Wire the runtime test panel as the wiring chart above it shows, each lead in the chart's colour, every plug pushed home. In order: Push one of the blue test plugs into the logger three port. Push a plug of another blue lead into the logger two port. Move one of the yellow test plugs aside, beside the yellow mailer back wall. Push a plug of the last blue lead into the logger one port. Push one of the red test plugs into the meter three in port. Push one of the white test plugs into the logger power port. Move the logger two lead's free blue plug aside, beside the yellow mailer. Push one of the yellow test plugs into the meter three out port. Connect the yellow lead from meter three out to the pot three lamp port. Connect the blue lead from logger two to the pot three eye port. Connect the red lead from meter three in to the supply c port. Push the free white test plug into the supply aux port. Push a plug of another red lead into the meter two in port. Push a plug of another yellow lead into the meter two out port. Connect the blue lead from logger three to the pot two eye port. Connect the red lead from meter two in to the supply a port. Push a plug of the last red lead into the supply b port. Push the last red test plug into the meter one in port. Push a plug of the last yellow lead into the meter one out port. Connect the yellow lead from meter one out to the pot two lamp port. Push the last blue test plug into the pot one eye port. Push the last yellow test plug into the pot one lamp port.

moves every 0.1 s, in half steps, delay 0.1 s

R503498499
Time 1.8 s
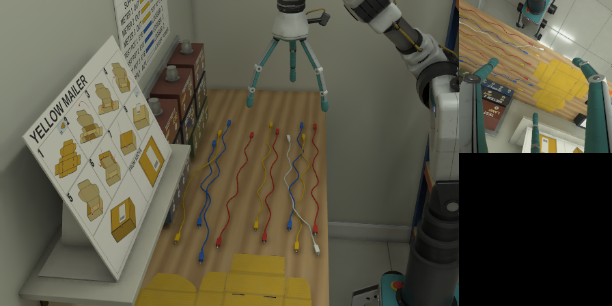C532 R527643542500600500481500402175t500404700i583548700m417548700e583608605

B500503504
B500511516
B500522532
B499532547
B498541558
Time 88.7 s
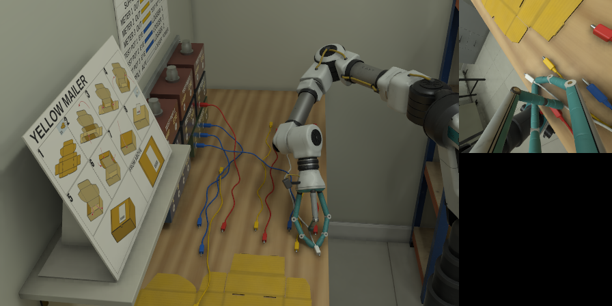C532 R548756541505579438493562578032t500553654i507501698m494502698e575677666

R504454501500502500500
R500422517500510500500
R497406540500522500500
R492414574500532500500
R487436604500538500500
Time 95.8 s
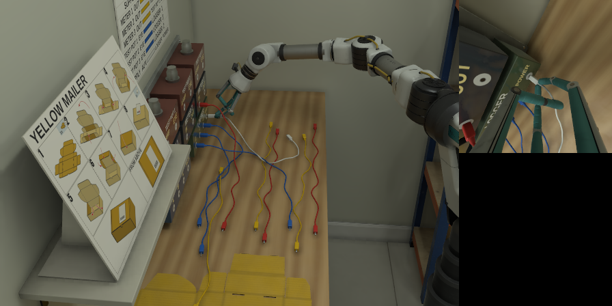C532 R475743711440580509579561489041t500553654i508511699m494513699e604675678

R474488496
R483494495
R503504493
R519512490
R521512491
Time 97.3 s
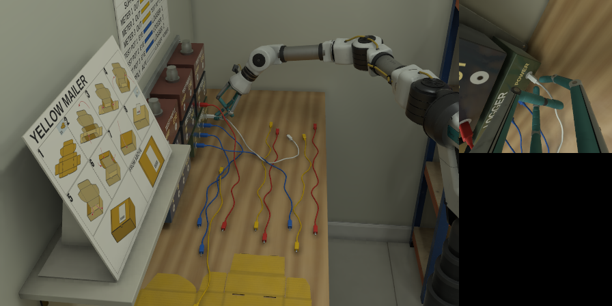C532 R476744710439579509578562489043t500553654i513509699m488509699e607675678

Ri496497501
Ri498498500
Rm501499500
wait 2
R519484495
R540474492e533508509
R576468487e573512511
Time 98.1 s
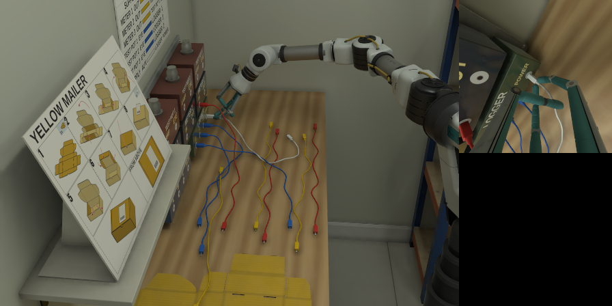C532 R478743710439579509578562489038t500553654i510506700m491506699e609675679

R606472481
R628478475
R635482467
R623480443e621502493
R601478417e601498490
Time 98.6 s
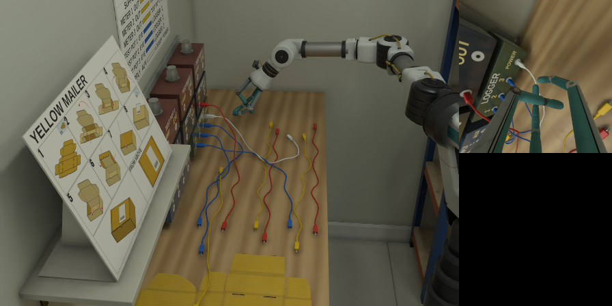C532 R500739706439578510578562489038t500553654i510506700m491506699e635676680

R565478388498498499500e570494491
R533478371e532486495
R507482361e500484500
R495486359e480488503
R490490356e470490505
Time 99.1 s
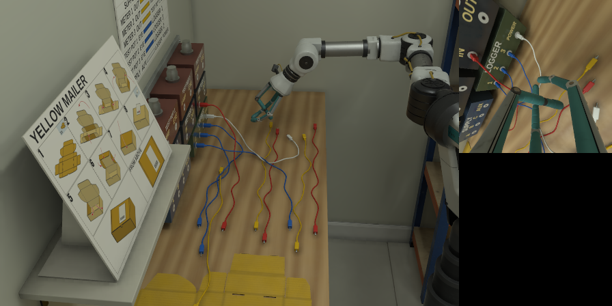C532 R510735679439579509578562489038t500553654i510506700m491506699e644673679

R489490358498502499500e457494507
R491494368498510499500e448496507
R493494381500522500500e431498507
R493498396500534500500
R493496407500542500500
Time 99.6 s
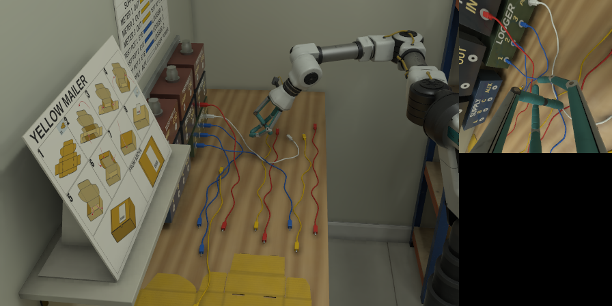C532 R508734654440579513577562484037t500553654i510506700m491506700e632672680

R493498414500548500500
R492496417500550500500
R492496417500550500500
R493496418500550500500
R493498418500550500500
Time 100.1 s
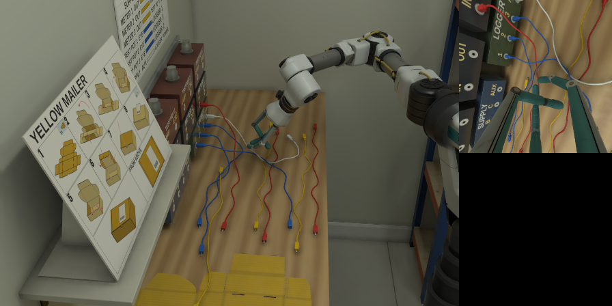C532 R506734636449579534566561456037t500553654i510506700m491506700e603672678

R492498417500550500500
R492500417500550500500
R489502418500550500500
R484504421500550500500e367504416
R473506425500550500500
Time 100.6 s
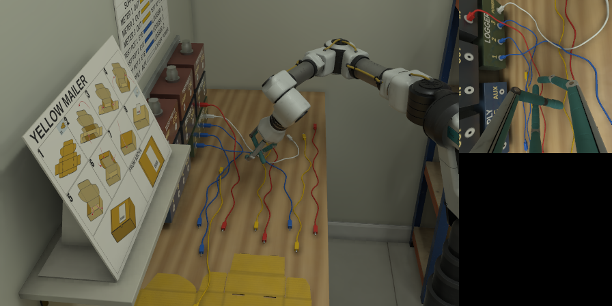C532 R505735622462579548548561437037t500553654i510506700m491506700e572674663

R462508433500548500500
R448510445500548500500e405494409
R437514463500548500500e419480415
R429514479500548500500e429468417
R425514494500548500500e442468424
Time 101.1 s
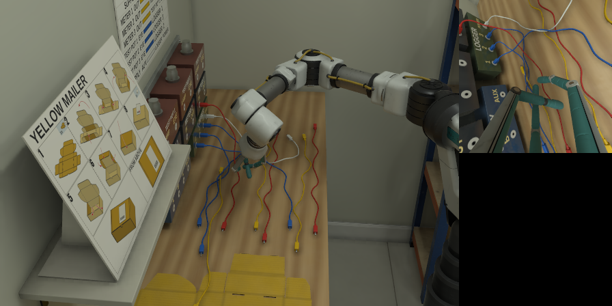C532 R496738611482579558523561424037t500553654i510506700m491506700e551671644

R423514504500548500500e448470424
R425512510501542503500e454474426
R430512509501534503500e460480431
R448508506501522503500
R469502503499512502500
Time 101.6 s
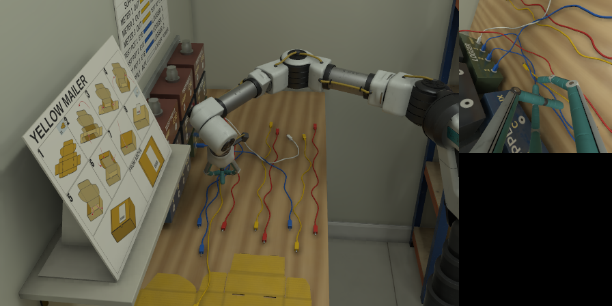C532 R482741612502579562499562421037t500553654i510506700m491506700e542666629

hold
hold
hold
hold
hold
hold
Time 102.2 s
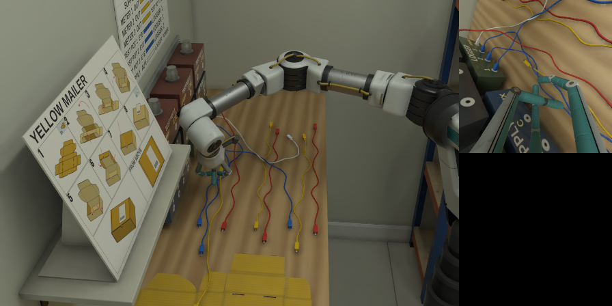C532 R479742612503579561496561421037t500553654i510506700m491506700e541666628

R503498499
R502498501
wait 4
Ri505503500m494503500
hold
hold
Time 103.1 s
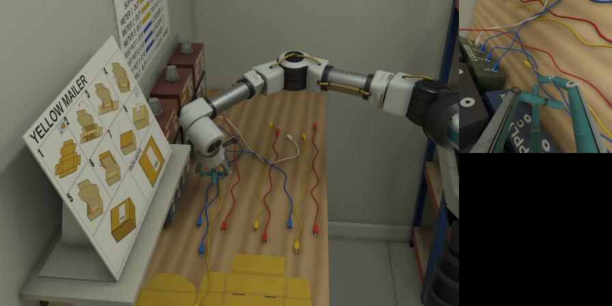C532 R479742613503579561496561421041t500553654i512507700m488507700e541666628

hold
hold
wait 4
R508504535500504500500
R513510572500508500500
R516516603500512500500
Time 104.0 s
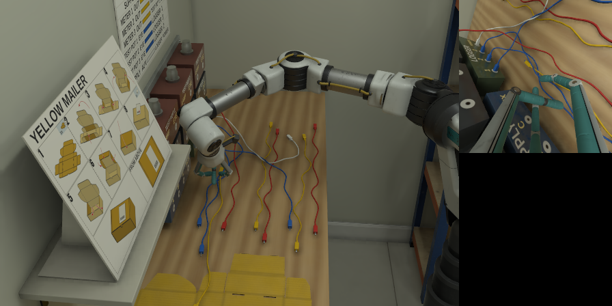C532 R479743617504579561494561421046t500553654i515508700m485509700e543666631

R517518610500512500500
R517520610502512501500
R517520605502512501500
R514528580
R511536549
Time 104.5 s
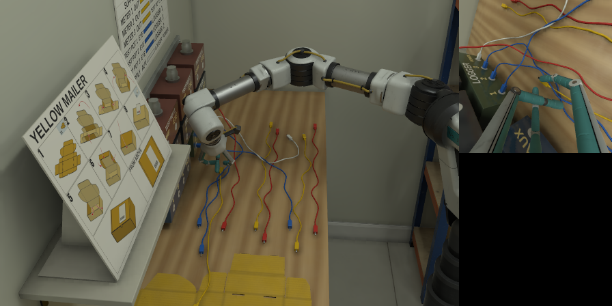C532 R483748640510579561488561422046t500553654i515508700m485509700e550669642

R505538521
R504532506
R503520499
R502512494
R501502487
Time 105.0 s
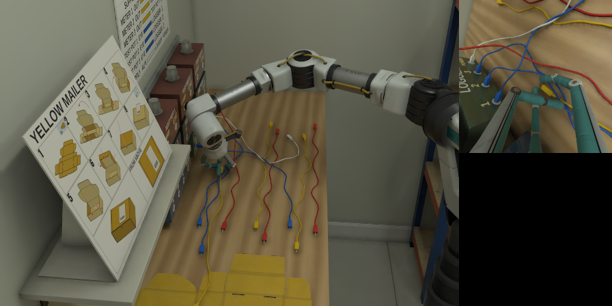C532 R483755642510579561487562422045t500553654i514508700m485509700e550671642

R502500479
R501498470
R500498468e488500482
R500498468e485498479
R500496468
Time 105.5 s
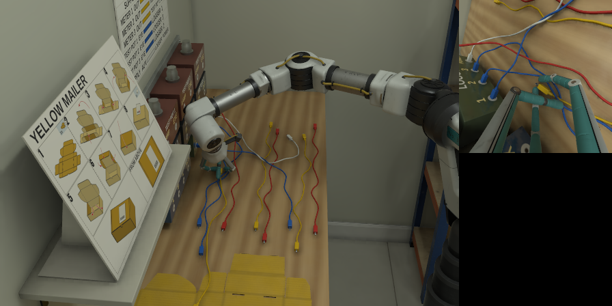C532 R483755637510579561487562422044t500553655i513506699m485509700e548671640

R499496470
R498498471
R499504476
R498508482
R500508489
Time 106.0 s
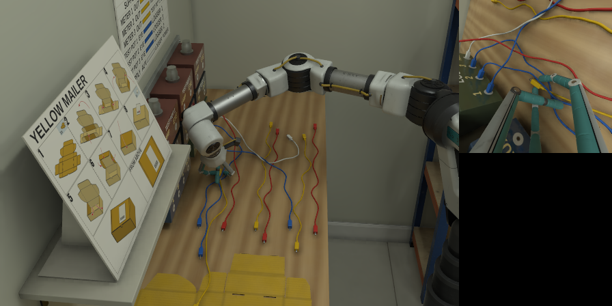C532 R482755632510579561487562422044t500553655i514505699m485506699e546671636

R500508494m500504501
R501506496m499509502
Rm499514502
Rm498518503
Rm496520503
Rm494521504
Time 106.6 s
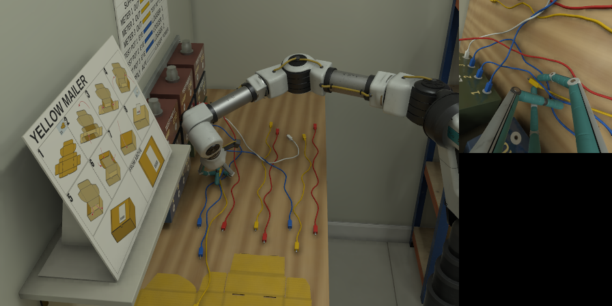C532 R482756632510578561487562423043t500553655i515503699m485505699e545672636

Rm492522504
R501494496m491523504
R501474496m490524504
R507456492498492499500m490524503
R516446487498480499500
R525448480500470500500m497502500
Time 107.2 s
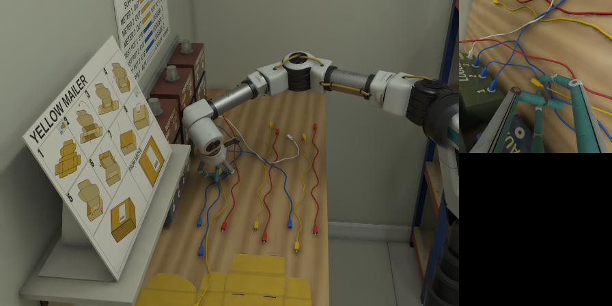C532 R483749630506579561492561421059t500553655i515508700m476529702e547669638

R522462483500474500500m506485499
Rm508482498
Rm507487498
hold
Rm502497499
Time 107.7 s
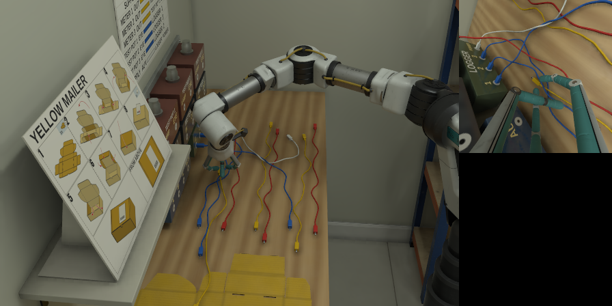C532 R484746629500579561500561421047t500553655i515508700m484510700e549667641

R509492493500492500500
R514484486500480500500
R524478477501468498500
R531474471501460498500
R535474466501454498500
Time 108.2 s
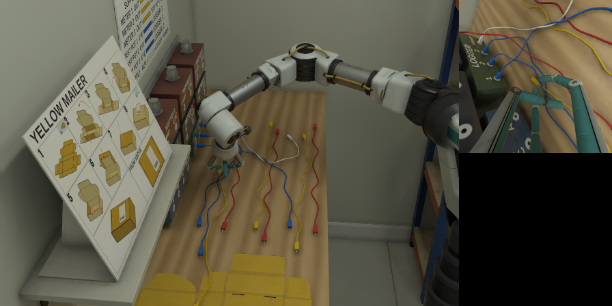C532 R487743625489579561515561422046t500553655i515508700m484509699e552666645

R537476465500452500500
R539476466500452500500
R537478465501452498500
R536480463501452498500
R534480462501452498500
